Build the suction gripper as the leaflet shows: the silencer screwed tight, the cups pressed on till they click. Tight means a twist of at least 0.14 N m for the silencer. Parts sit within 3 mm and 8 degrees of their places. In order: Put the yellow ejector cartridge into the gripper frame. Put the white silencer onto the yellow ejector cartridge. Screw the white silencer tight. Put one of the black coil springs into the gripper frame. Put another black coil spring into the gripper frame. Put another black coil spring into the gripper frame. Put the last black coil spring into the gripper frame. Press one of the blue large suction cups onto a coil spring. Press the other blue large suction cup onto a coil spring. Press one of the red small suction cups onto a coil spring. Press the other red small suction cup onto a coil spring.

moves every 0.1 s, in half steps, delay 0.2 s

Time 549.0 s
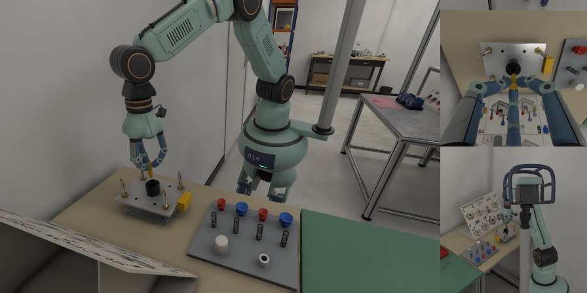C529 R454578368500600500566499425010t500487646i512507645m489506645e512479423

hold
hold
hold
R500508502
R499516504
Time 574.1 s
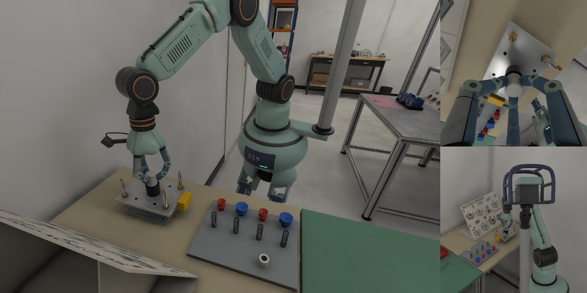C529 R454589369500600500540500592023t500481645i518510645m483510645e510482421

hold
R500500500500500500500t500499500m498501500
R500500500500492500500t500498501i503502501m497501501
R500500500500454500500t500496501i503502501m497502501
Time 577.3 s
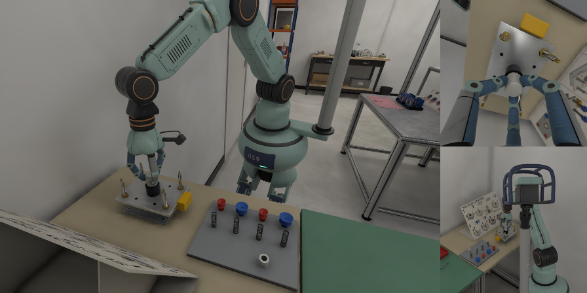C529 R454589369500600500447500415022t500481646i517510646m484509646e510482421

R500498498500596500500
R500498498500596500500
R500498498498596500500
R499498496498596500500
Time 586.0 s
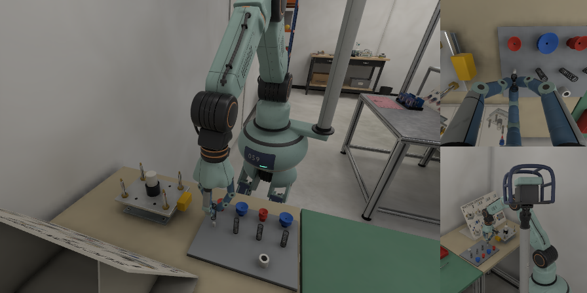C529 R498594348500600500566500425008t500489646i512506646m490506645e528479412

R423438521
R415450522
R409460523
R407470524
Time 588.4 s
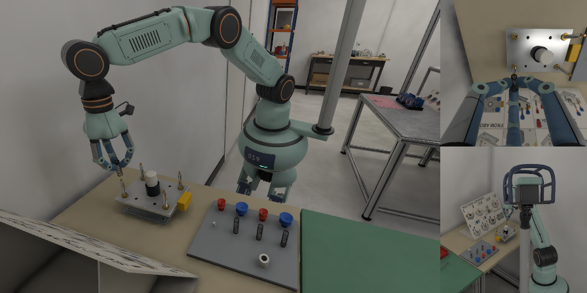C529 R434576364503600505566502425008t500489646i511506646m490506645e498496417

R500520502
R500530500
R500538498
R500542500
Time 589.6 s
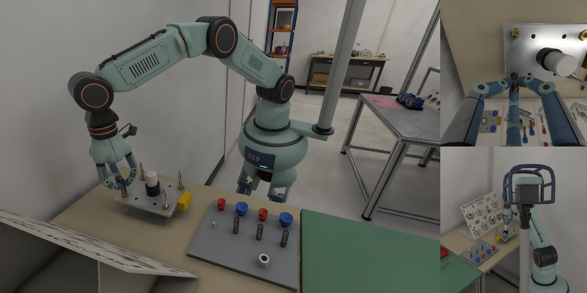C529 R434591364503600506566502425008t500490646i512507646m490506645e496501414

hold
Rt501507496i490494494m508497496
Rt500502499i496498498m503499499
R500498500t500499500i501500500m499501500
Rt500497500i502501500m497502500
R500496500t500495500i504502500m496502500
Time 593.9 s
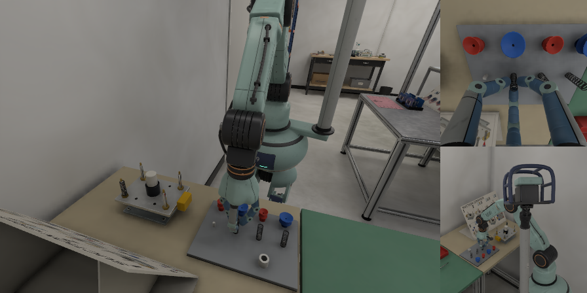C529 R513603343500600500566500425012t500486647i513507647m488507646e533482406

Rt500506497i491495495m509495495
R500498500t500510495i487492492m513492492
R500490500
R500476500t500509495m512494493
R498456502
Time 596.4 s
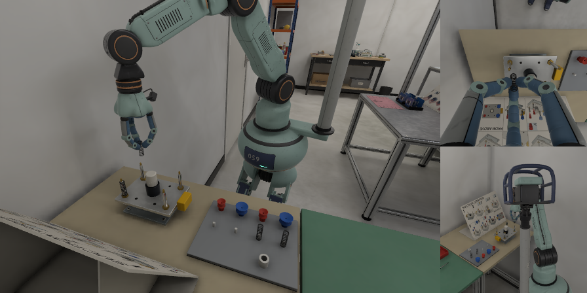C529 R443571384501600499565499424008t500488646i511506646m490506645e509476431

R502510500
R502504500500500502500
hold
hold
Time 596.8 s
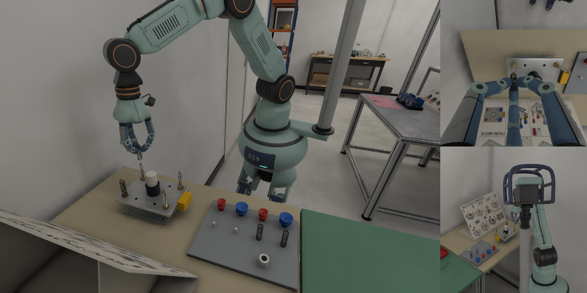C529 R442575384500600499565499424008t500488646i511506646m490506645e508477430

Rt500508496i488492492m511494493
hold
hold
R498508498500500498500
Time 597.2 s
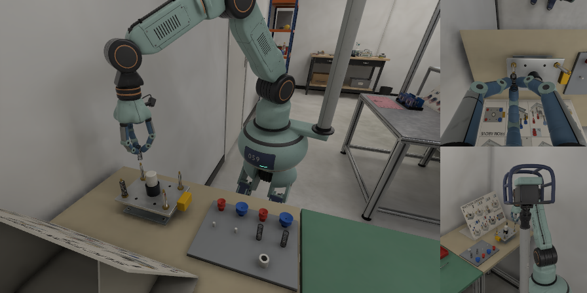C529 R442575384499600499565500424008t500488646i511506646m490506645e508477430

R497514496501500496500
R497518496
R500522498
R500530500
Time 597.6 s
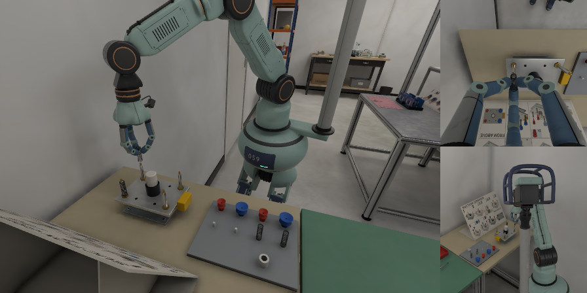C529 R442577384501600500565499424008t500488646i511506646m490506645e507478429

R500538500m510494495
R500544500
R500540500
R500532500
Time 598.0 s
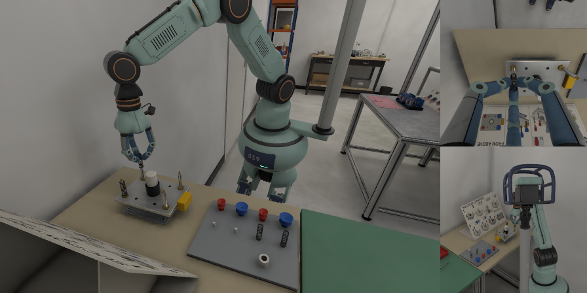C529 R441583384501600500565499424008t500488646i511506646m490506645e505481428

R500524502
R500516500
R500508500
hold
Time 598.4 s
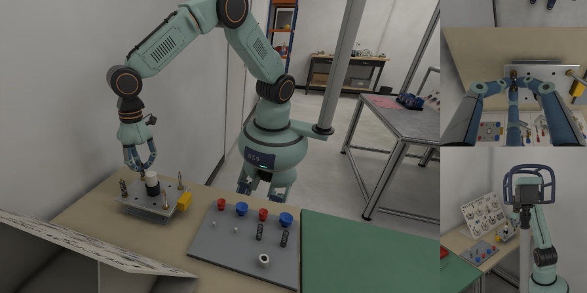C529 R441591384501600500565499424008t500488646i511506646m490505646e503483426

hold
Rt500507497i491494495m508495495
Rt500502499i497498498m503498498
R500498500t500499500i501501500m499501500
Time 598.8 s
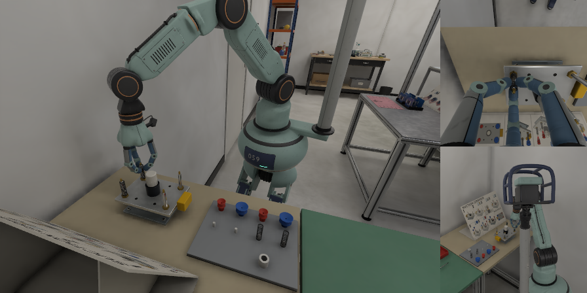C529 R441592384501600500565499424008t500488646i511506646m490505646e503484426

R500496500t500497500i503502500m497502500
R500484500t500495500i504502500m496503500
R500466500t500494500i505503500m494504500
R506446499m495503501
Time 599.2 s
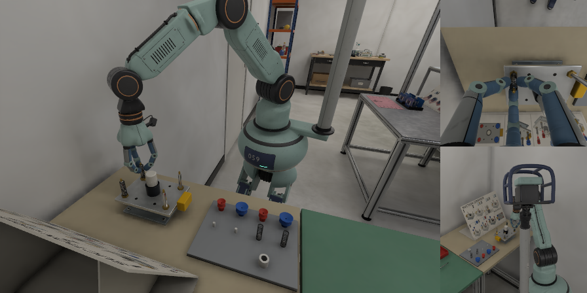C529 R441591384501600500565499424012t500486646i513507646m488506646e503483426

R515436493i502502501
R543442478i501501501
R570456462
R585474453
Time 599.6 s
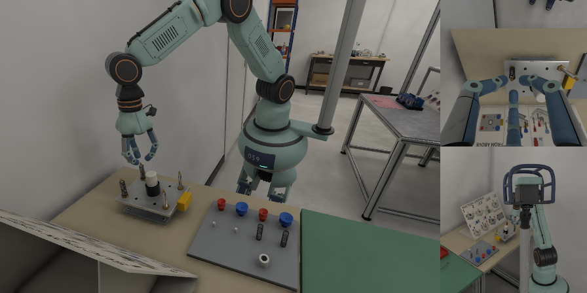C529 R443581383501600500565499424023t500480646i517510646m483510646e507479428

R590488450
R592500450
R589506453
R589510453
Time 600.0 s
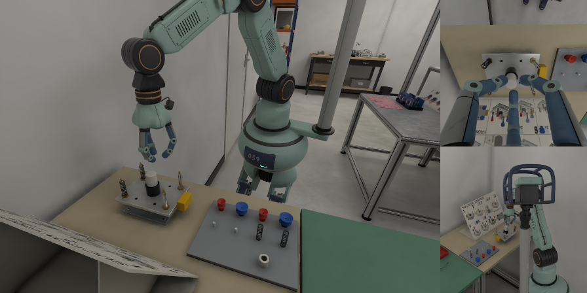C529 R460574374501600500565499424024t500480646i518510647m483510647e517473428

R591512452
R589516453
R590518450498498500500
R589520453
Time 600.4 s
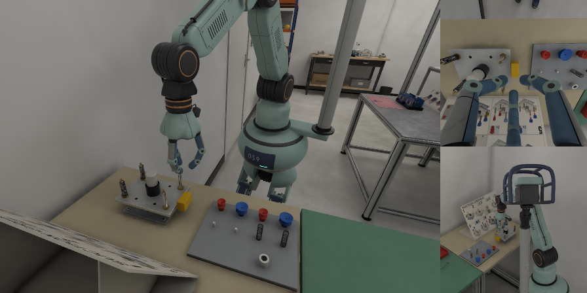C529 R480576363501600500565500424024t500480646i518510647m483510647e525470425

R589522453
R587526455
R589528453500500498500
R587528453
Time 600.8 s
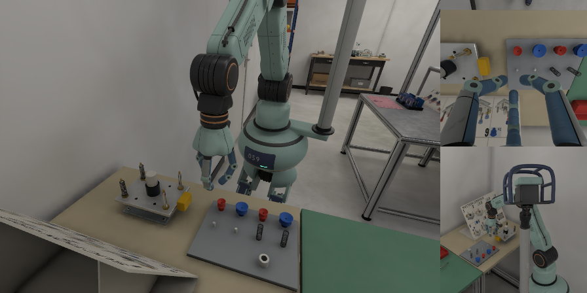C529 R500580353500600500566500425024t500480646i518510647m483510647e532471420

R583532456
R568532463
R554530472
R532526484
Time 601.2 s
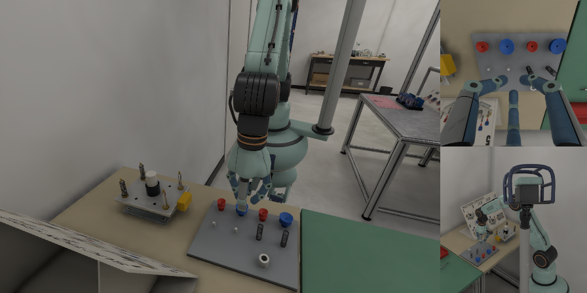C529 R519587343500600500566500425024t500480646i518510647m483510647e538474413

R513524493
R504518497
R502510500
R500504500
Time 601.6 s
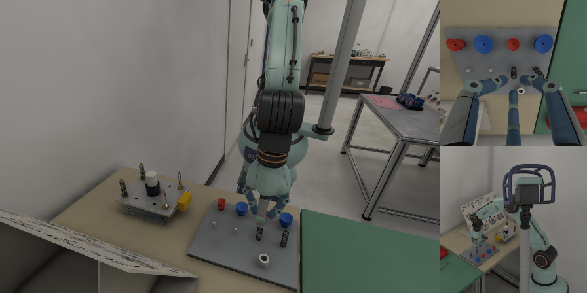C529 R527593339500600500566500425024t500480646i518510647m483510647e540478408

hold
hold
hold
R500508498
R498516498
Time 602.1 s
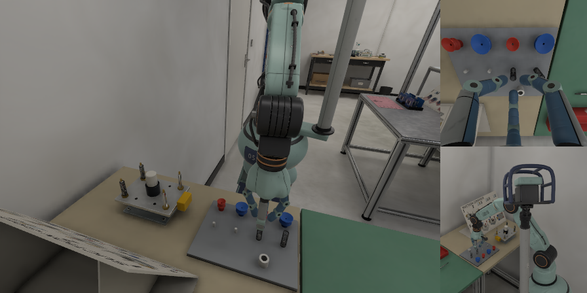C529 R527595339500600500566500425024t500480646i518510647m483510647e540478407

R497526496
R497530496
R498528498
R500520500t500505501i495497500m504498500
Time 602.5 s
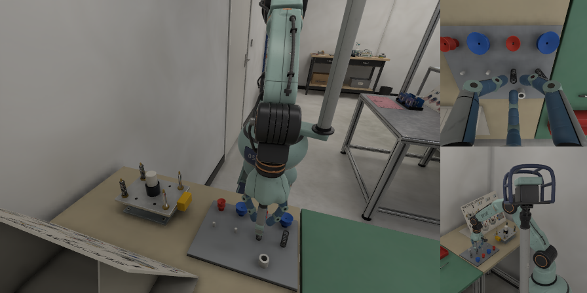C529 R527599338500600500566500425024t500480646i518510647m483510647e539480405

R500514502t500510501
R500508500t500505500i495497500m505498500
Rt500505500i495497500m505497500
R500500500i496497500m504497500
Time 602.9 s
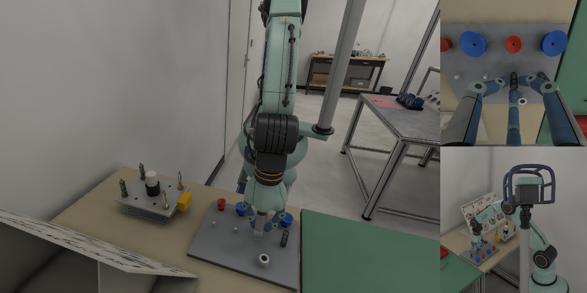C529 R527603338500600500566500425015t500486647i514508647m485508647e539482403

Rt500504499i496498498m503498498
Rt500507496i492496495m507496495
Rt500509495i489494493m509495494
Rm510495494
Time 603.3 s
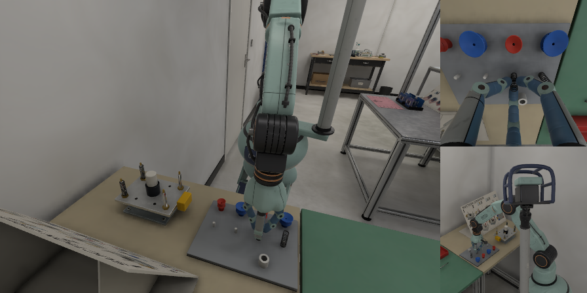C529 R527603338500600500566499425010t500488647i512507647m488507647e539482403

R500498500t500509495i489492493m510494494
R500488500i488492493m511494494
R500474500t500509495i488492492
R498454500
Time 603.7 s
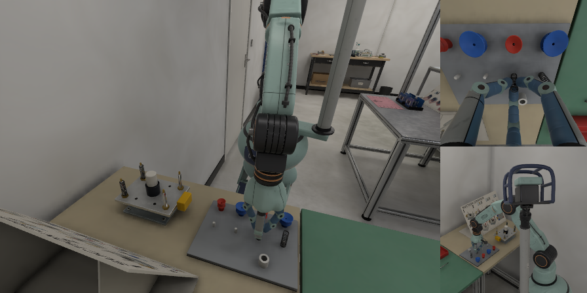C529 R527603338500600500566500425008t500489646i511507646m489506645e539482403

R490438502t500510495i487492492
R465430511
R436426518
R415436522
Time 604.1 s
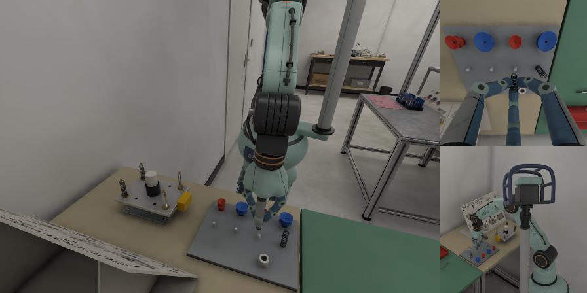C529 R525591338500600499566499425008t500489646i511507646m489506645e539478407

R407448524502500502500
R401456525
R399462525
R397468526
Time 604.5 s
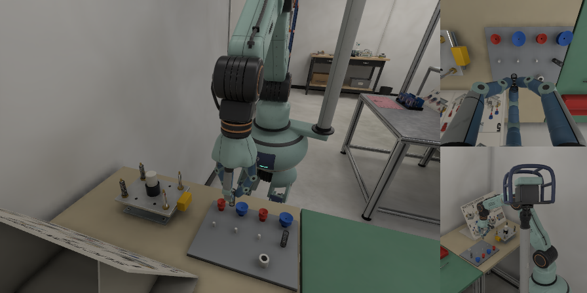C529 R506578343500600500566500425008t500489646i511507646m489506645e534474415

R395472526
R397478526
R399486525
R415498522
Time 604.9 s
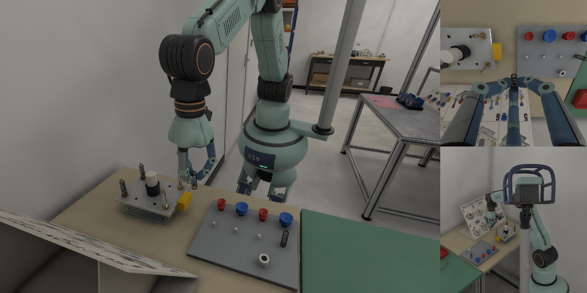C529 R483571349500600500566500425008t500489646i511507646m489506645e526474418

R432510517
R463518509i488491492m511495494
R488524502
R500518500
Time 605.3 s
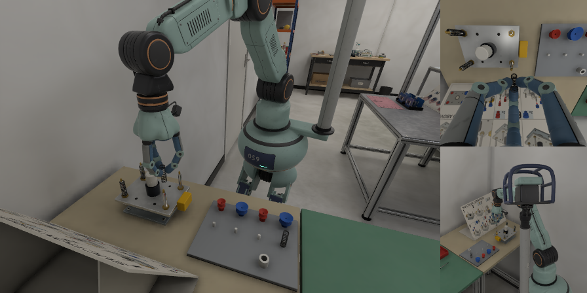C529 R466572353501600500566500425008t500489646i511507646m489506645e518479418

R502512500
hold
R500502500
hold
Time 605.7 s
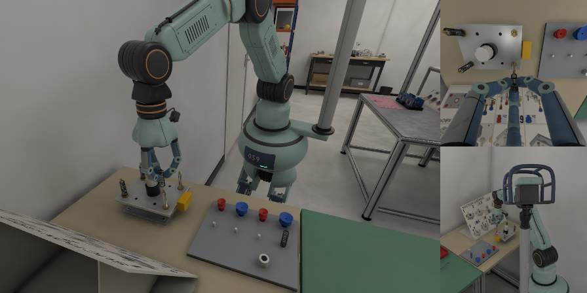C529 R466575353500600500566500425008t500489646i511506646m490507645e517480417

hold
R500508502498500500500
R500516502
R500520502
R500524500
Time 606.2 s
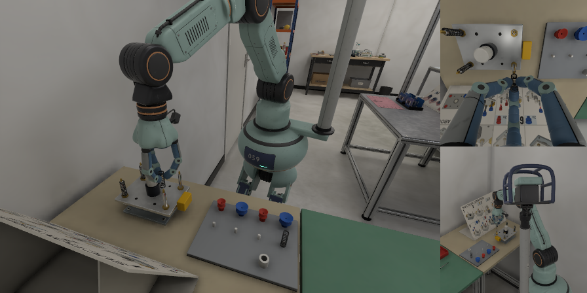C529 R466576353500600499566500425008t500489646i511506646m490507645e517480417

R500530500
R500538500
R500540500
R500540500
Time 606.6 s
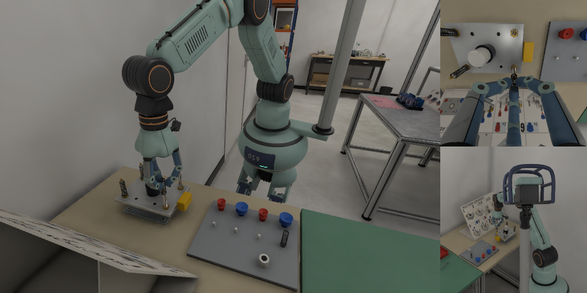C529 R466582354500600499566500425008t500489646i511506646m490507645e516481416

R500534500
R500524500i487493492m510495495
R500516500
R500508500
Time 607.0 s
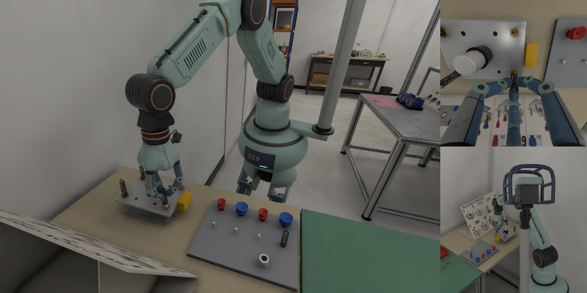C529 R466590354500600499566500425008t500489646i511506646m490507645e514484414

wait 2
Rt500508496i490494494m508496496
R500498500t500503499i497498499m503499499
Rt500499500i501500500m499501500
R500496500t500497500i502501500m497502500
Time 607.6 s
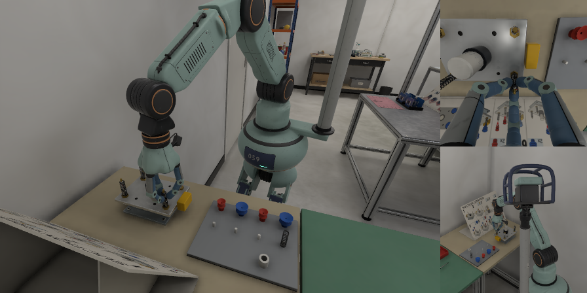C529 R466592354500600499566500425008t500489646i511507646m489507646e514485413

R500484500t500495500i504502500m496502500
R502466500t500492500i506503500m493503500
R508448499i504502500m496502501
R521440494
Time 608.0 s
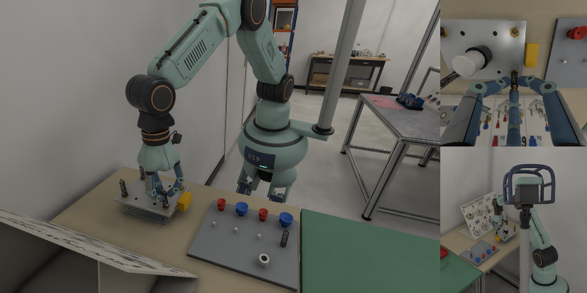C529 R466589354500600499566500425016t500485646i514509646m486509646e514485414

R554450486
R585470478
R599488473
R603500472
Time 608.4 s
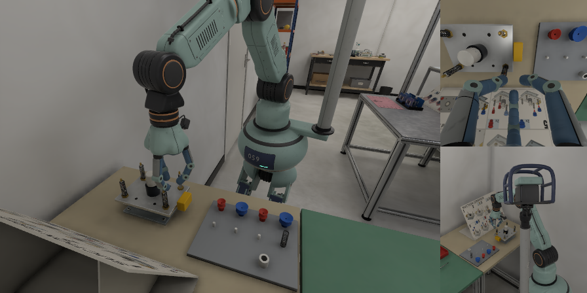C529 R474578351500600499566500425024t500479646i517510646m483510647e519479417

R603508472m499500500
R601512473
R599516473
R601520473
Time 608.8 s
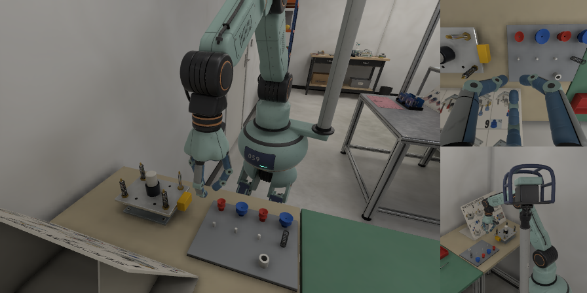C529 R497578345499600499566500425024t500479646i518510646m483510647e529474416

R599522473
R599526473
R597530474
R593532474
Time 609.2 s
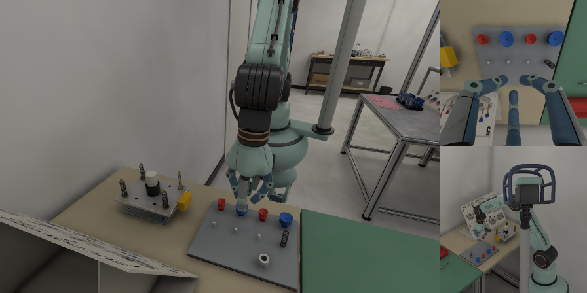C529 R519583339499600500566500425025t500479646i518510646m482510647e537474413

R577532479
R556530485
R535528491
R515526495
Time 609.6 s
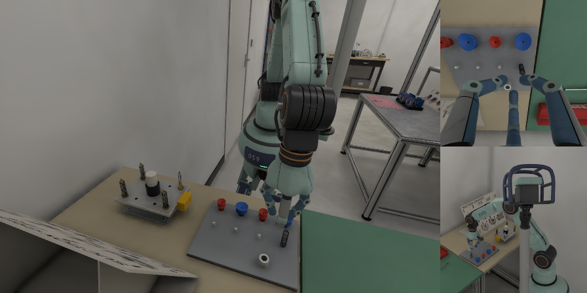C529 R538590335499600500566501425025t500479646i518510646m482510647e544477407

R506518497
R502510500
hold
hold
